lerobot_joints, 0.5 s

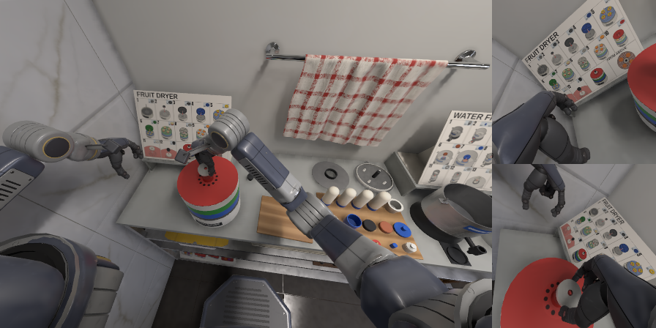R joints -20 54 -34 86 28 -92 17, 445 173 1070, -5 5 -100, 68 73 1, 31, tips 16 14 124, 15 76 125, 6 44 69, -10 41 60, -21 40 55. L joints 96 85 -83 110 77 -62 19, 429 413 1073, 0 0 -100, -100 -6 0, 69, tips 15 -5 124, 24 -88 125, 6 -89 125, -10 -40 66, -21 -39 59. Torso joints 644. Base. Head 5 50. Camera 110 9 1501, 64 6 -77, 9 -100 0
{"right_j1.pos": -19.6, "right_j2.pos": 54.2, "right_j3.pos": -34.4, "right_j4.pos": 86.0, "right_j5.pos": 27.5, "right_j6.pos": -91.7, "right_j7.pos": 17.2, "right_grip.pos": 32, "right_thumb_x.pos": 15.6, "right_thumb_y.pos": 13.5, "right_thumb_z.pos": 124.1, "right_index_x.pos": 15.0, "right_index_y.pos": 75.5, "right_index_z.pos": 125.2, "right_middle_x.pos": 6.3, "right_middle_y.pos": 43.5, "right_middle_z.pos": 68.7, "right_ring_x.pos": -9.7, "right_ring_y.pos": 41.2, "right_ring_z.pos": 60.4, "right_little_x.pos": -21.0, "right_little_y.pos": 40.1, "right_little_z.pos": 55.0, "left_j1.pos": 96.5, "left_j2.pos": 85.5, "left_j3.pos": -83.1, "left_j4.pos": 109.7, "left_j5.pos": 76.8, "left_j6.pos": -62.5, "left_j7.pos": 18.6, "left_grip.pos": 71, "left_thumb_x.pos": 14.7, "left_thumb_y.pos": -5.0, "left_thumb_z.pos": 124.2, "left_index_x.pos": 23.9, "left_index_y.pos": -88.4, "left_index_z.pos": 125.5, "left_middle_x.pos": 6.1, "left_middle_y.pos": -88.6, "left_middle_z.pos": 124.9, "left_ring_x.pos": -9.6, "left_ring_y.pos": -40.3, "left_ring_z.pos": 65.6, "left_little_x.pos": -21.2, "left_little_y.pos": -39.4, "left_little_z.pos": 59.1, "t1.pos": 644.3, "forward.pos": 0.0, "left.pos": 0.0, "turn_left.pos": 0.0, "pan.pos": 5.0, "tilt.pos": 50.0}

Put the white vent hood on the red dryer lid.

{"right_j1.pos": -18.8, "right_j2.pos": 52.7, "right_j3.pos": -36.4, "right_j4.pos": 85.1, "right_j5.pos": 27.4, "right_j6.pos": -88.8, "right_j7.pos": 17.5, "right_grip.pos": 17, "right_thumb_x.pos": 15.6, "right_thumb_y.pos": 18.0, "right_thumb_z.pos": 123.7, "right_index_x.pos": 15.4, "right_index_y.pos": 71.3, "right_index_z.pos": 124.7, "right_middle_x.pos": 6.3, "right_middle_y.pos": 43.5, "right_middle_z.pos": 69.3, "right_ring_x.pos": -9.9, "right_ring_y.pos": 40.9, "right_ring_z.pos": 60.6, "right_little_x.pos": -20.6, "right_little_y.pos": 40.1, "right_little_z.pos": 54.8, "left_j1.pos": 96.5, "left_j2.pos": 85.4, "left_j3.pos": -83.2, "left_j4.pos": 109.7, "left_j5.pos": 76.8, "left_j6.pos": -62.4, "left_j7.pos": 18.5, "left_grip.pos": 72, "left_thumb_x.pos": 14.7, "left_thumb_y.pos": -5.0, "left_thumb_z.pos": 124.3, "left_index_x.pos": 23.9, "left_index_y.pos": -88.5, "left_index_z.pos": 125.5, "left_middle_x.pos": 6.1, "left_middle_y.pos": -88.8, "left_middle_z.pos": 125.0, "left_ring_x.pos": -9.6, "left_ring_y.pos": -40.1, "left_ring_z.pos": 64.8, "left_little_x.pos": -21.0, "left_little_y.pos": -39.4, "left_little_z.pos": 58.8, "t1.pos": 644.8, "forward.pos": 0.2, "left.pos": 0.0, "turn_left.pos": 0.0, "pan.pos": 5.2, "tilt.pos": 49.9}
